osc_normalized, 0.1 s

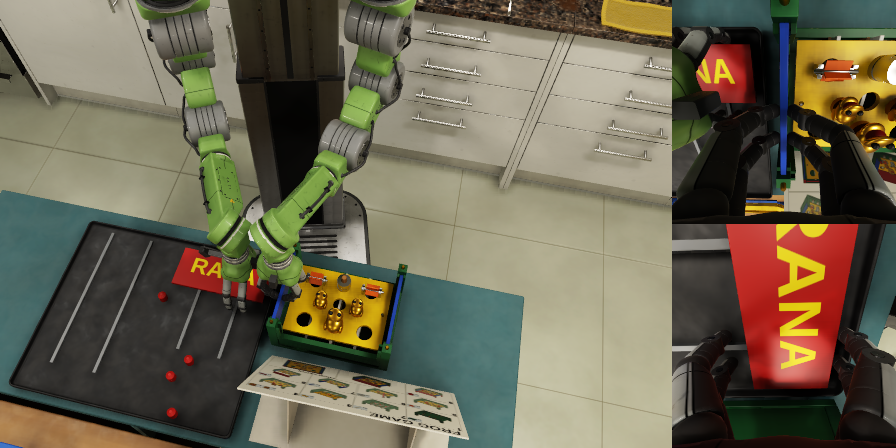R 407 -126 20, 0 -1 -100, -97 26 0, 116, tips 18 -67 147, 18 66 147, -18 66 147, -18 -66 147. L 472 -25 117, 0 -2 -100, 28 96 -2, 6, tips 19 10 147, 18 -11 147, -18 -11 147, -18 11 147. Base. Camera 1045 76 1363, -51 2 -86, 4 100 0

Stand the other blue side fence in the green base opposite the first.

[0.000, 0.000, 0.000, 0.000, 0.000, 0.000, -0.85, 0.000, 0.000, 0.000, 0.000, 0.000, 0.000, 0.000, 0.000, 0.000, 0.000, 0.000, 0.000, 0.002, 0.002, -0.010, 0.000, 0.000, 0.000, 0.89, 0.000, 0.013, -0.002, 0.000, -0.009, -0.002, 0.000, -0.014, -0.002, 0.000, 0.008, -0.003, 0.000, 0.000, 0.000]
